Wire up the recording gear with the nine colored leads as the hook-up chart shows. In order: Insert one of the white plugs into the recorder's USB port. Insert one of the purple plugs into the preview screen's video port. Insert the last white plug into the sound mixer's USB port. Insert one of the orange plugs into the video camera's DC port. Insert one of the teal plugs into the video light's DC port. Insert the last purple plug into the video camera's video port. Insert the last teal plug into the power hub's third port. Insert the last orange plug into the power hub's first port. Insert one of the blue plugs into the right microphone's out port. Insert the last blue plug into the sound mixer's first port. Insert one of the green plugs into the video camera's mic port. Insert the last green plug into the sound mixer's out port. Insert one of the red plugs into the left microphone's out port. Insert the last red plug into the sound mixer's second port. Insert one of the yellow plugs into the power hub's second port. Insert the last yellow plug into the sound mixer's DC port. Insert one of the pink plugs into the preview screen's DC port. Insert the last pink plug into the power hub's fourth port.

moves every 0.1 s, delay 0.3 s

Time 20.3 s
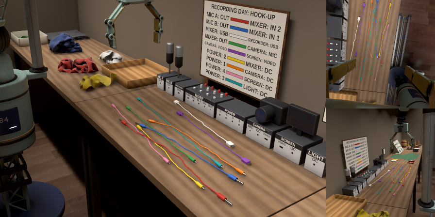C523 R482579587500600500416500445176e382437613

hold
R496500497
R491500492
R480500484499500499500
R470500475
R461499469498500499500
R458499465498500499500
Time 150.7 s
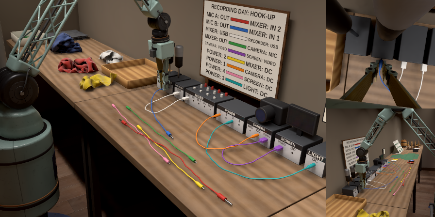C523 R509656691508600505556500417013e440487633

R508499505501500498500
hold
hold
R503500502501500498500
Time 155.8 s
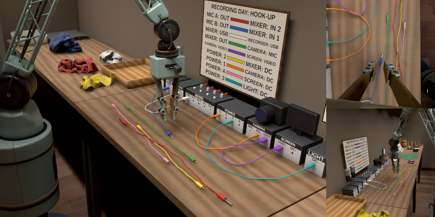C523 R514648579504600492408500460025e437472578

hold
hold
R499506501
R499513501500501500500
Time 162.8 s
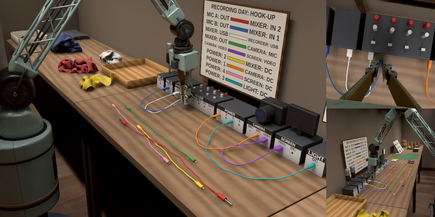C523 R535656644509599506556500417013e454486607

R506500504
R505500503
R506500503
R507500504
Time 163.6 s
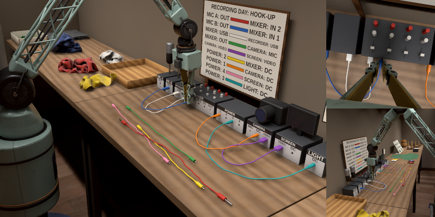C523 R538656647508600505556500417013e456488609

R508500504
R509500505
hold
hold
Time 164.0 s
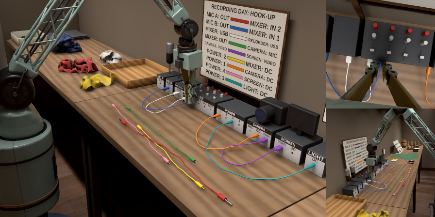C523 R539656647509599506556500417013e457488609

R504500502501500498500
R500500499501500499500
R499500499
R499500499
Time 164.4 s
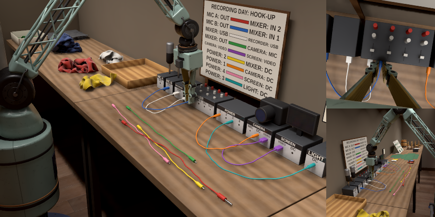C523 R540656648508600505556500417013e457489610

hold
hold
R500500499500500500512
R500500500
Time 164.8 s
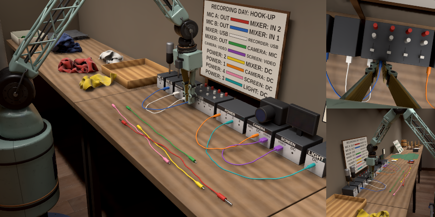C523 R539657647509599506556500417013e456488609

hold
hold
hold
hold
hold
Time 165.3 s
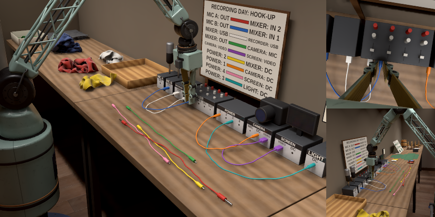C523 R540657647509599506556500417025e456488609

R499493499
R497484496500501500500
R494473486500505500500
R492469475500509500500
R494477463500514501500
R498490455500518501500
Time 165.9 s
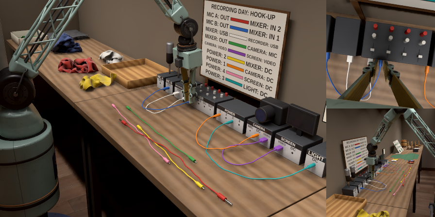C523 R539654647509599506556500417025e454486608

R501501450499520501500
R500502449499520501500
R500502450499520500500
R500502449498520500500
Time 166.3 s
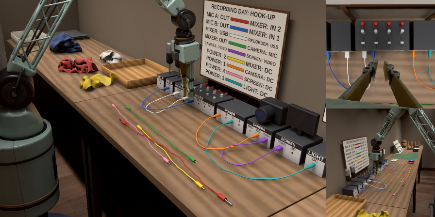C523 R537645633510599505539501408025e447480599

R500501450498520500500
R501502450498520501500
R500502449498520501500
R500502449498520500500
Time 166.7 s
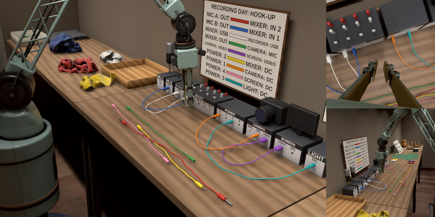C523 R536645612511599503511501401025e447478590

R500502450498520500500
R500502450498520500500
R500502450498520500500
R500502450498520500500
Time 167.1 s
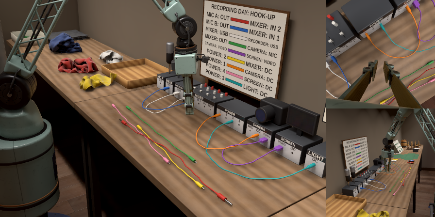C523 R536646591511599500483501401025e447477581

R501502450498520500500
R501502449498520501500
R500502449498519501500
R501502449498519500500
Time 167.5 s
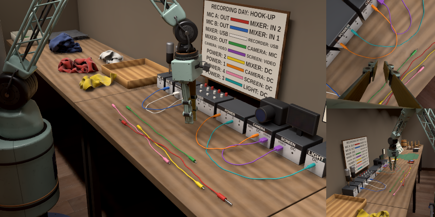C523 R536647571510599497456501410025e447476572

R500502451498520500500
R500502453498519500500
R500502459498516500500
R501501466498513500500
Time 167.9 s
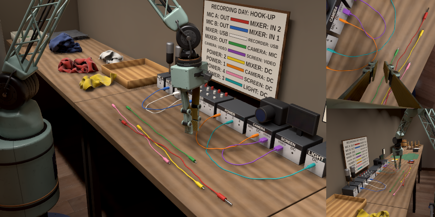C523 R536647550508600494433501426025e449478562

R501500476498509500500
R501501485498505500500
R500501493
hold
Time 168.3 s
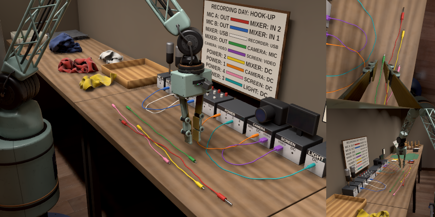C523 R536648533506600493417501444025e450479554

hold
hold
R499506501
R498513501
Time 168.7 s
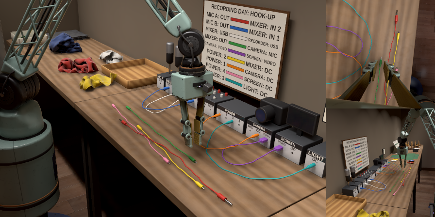C523 R536648528506599491415500448025e451480552

R498522502500501500500
R498526502
R498526502
R498523501
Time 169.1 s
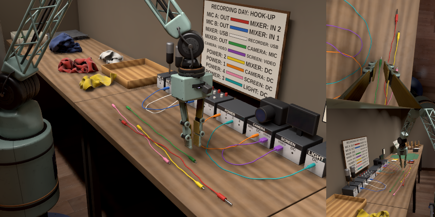C523 R536651529506599491415500448025e452480553

R499516501
R500509500
R500504500
hold
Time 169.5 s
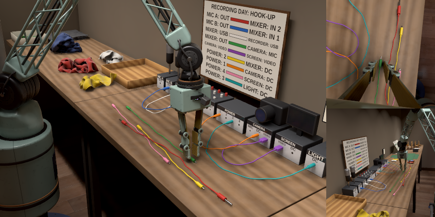C523 R535661529505599491414500449025e458485552

hold
hold
R500500500500500500484
R500501500
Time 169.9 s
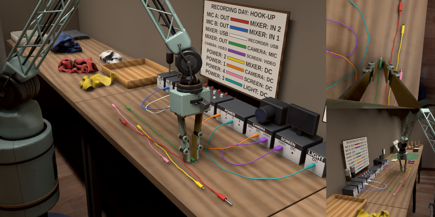C523 R535664530506599491414500449025e460486551

hold
hold
hold
hold
hold
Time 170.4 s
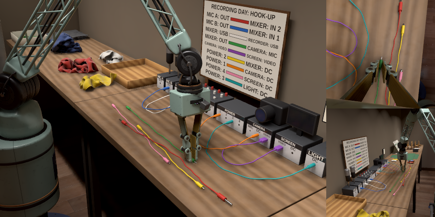C523 R535664530505599491414500449011e460486551

R500492500500498500494
R500484500500495500494
R501476501500490500494
R503475502500485500500
R509477506500482501500
R515482511500481501500
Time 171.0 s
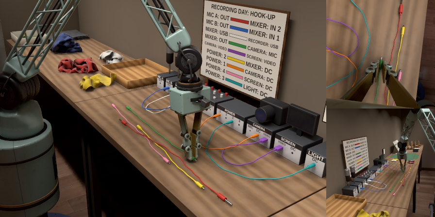C523 R535661530506599491416500446011e458484552

R521489515500482500500
R522492516500482500500
R523496516500481499500
R522498516501481499500
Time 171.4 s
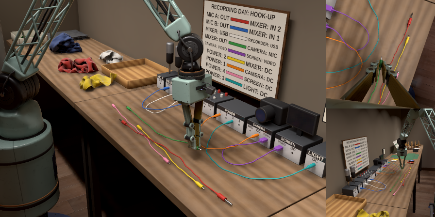C523 R538651532507599492431500427011e453481553

R523500516501481499500
R523501516501482499500
R523501517501482499500
R523501517501481499500
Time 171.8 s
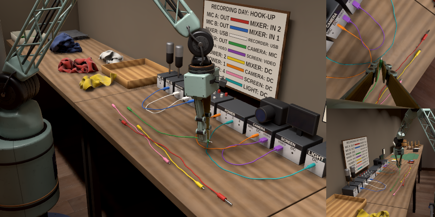C523 R548649539509599494453499412011e456483556

R523502517501481499500
R523502516500482499500
R522501516500482499500
R523502517501481499500
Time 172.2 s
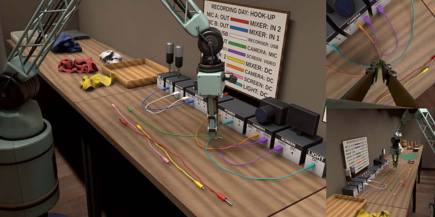C523 R557649546510599497479499402011e462486558

R524502517501481499500
R523503516501482499500
R523504516501482499500
R523504516501481499500
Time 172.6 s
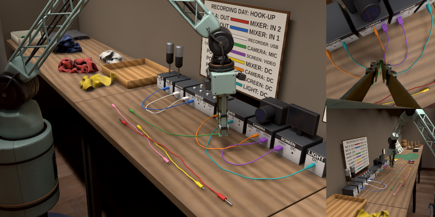C523 R567650552510600500506499400011e468491561

R522505516500481499500
R522507516500482499500
R520508514501485499500
R518509512501488499500
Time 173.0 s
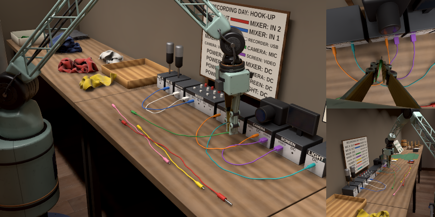C523 R576651559509600503532500405011e475496563

R513508509501492498500
R510507507500496498500
R506503504
R503501503
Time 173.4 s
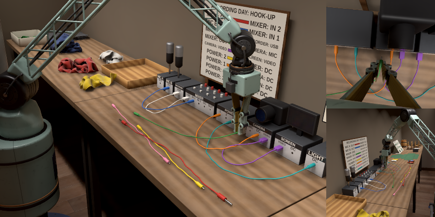C523 R585654565508600505553500415011e481503565

hold
hold
hold
hold
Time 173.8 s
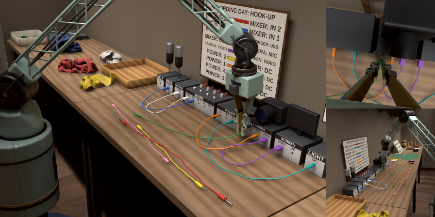C523 R588656567509599505556499417011e483505566

R501500500
R503500502501500501500
R505500503
R505501503
R505500503
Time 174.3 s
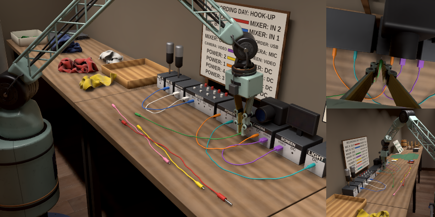C523 R588656567509599506556499417011e483504566

R505500503
R505500503
R505500504
R505500504500500499500
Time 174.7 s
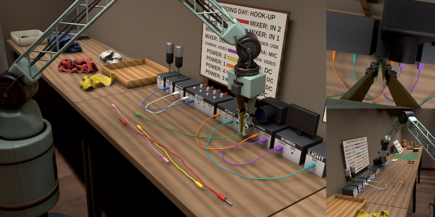C523 R590656568508599506556501417011e485506566

R506500504
R507500504501500498500
R507500504
R506499504502500497500
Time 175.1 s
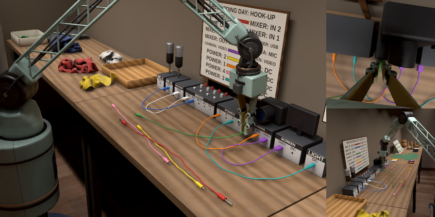C523 R591656569508599506556501417011e486507567

hold
hold
R503499501500500499500
R500500499500500500500
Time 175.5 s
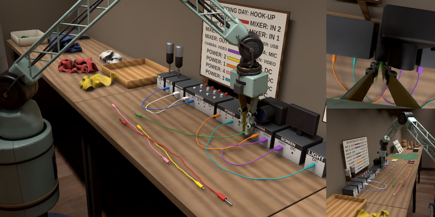C523 R592656570508599507556501417011e486508567

R499500499500500500500
hold
hold
R499500500500500501513
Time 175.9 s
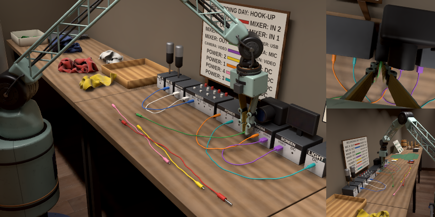C523 R592656570508599506556500417011e486508567

R500500500
hold
hold
hold
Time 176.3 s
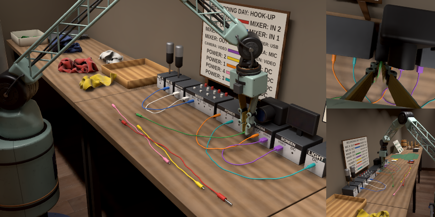C523 R592656570509599506556500417011e486507567

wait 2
R498492499
R495484499500499500500
R485473500500495499500
R476470503500490500500
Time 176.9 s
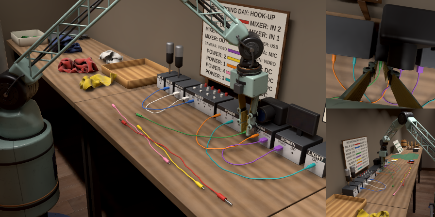C523 R592656570508599506556501417024e486508567

R465477510500486500500
R461490517500482501500
R457500521500480501500
R457501521500480502500
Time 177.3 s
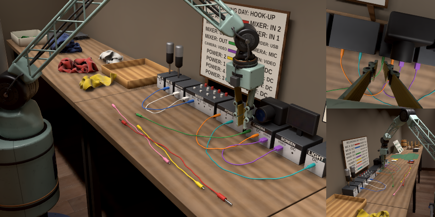C523 R586647570509599507561500421024e479500567

R457502521500480502500
R458502522500480502500
R457501521500480502500
R457501521500480502500
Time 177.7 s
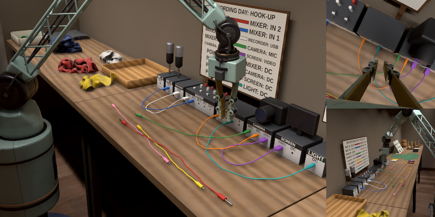C523 R569645577508599508580499440024e468491570

R458501521501480502500
R458502521501480502500
R458502522500480502500
R457501522500480502500
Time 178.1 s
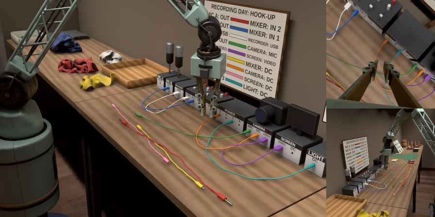C523 R552645586505599509594499465024e459484574

R457501521501480502500
R458501520501480502500
R458502521501480502500
R458501522500480502500
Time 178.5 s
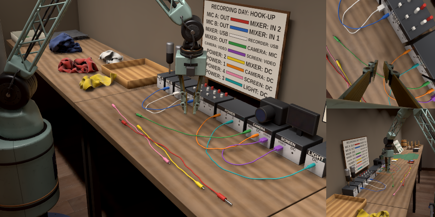C523 R534646595502600510600499493024e450478578

R458501521500480502500
R457501521500480502500
R458501521501481502500
R458502521501481502500
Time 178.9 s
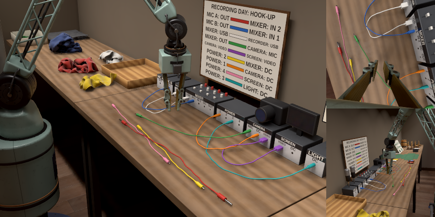C523 R517647604499600510598499522024e441474583

R459502521501481502500
R460501520501481502500
R465501518501484502500
R472501514501487502500
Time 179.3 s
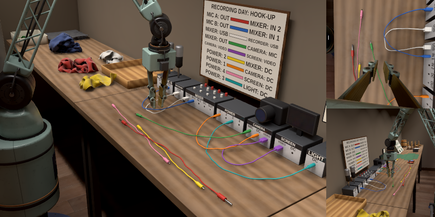C523 R499647612496600508588499548024e432470587

R480501510501491502500
R487501507501495502500
R494500503
hold
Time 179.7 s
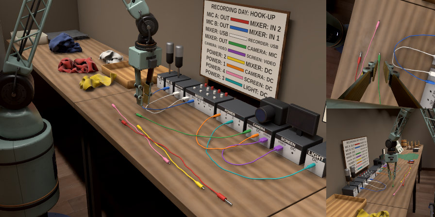C523 R485648620494600507574500567024e425468591

hold
R500500500500500500500
hold
hold
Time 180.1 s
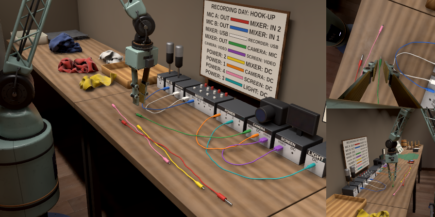C523 R481648621492599507571500571024e424467591

R501506500
R502513499500499500500
R503522497500498500500
R503526496500498500500
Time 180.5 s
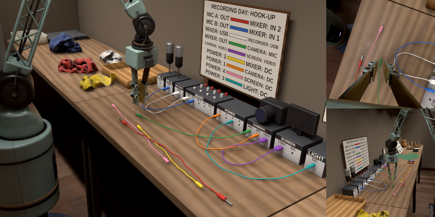C523 R481648621493599507571500571024e424467591

R503526497
R502523499
R500516499
R500510500
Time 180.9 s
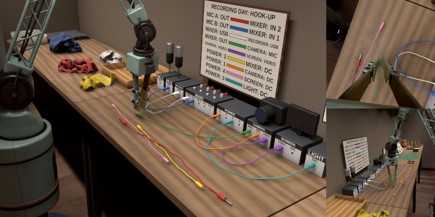C523 R482656620492599507569501572024e432471594

R500504500
hold
hold
hold
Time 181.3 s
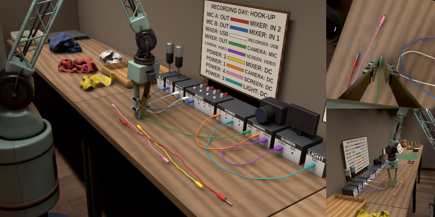C523 R483663620492599507569501572024e438474596

R500501500500499500485
hold
R500501500
hold
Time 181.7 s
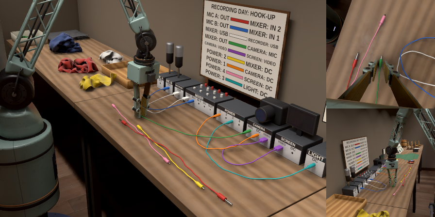C523 R483663620492599507569500572024e439474596

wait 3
R500493500500503500494
R500484500500506500494
R501476500500511500494
R504475500500515500500
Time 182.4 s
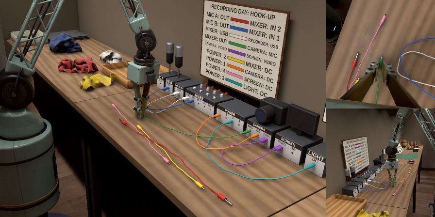C523 R483664620492599507569500573011e439475596

R511477499500518500500
R519482498500519500500
R525488497500519501500
R527493497500519500500
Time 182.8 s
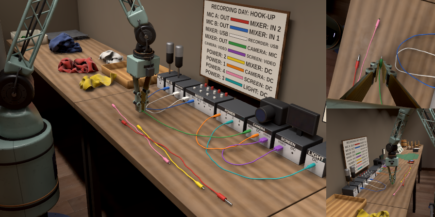C523 R483655620494599508579500562011e431470593

R528496497500519499500
R528498498500518499500
R528500497500518499500
R528500497500519499500
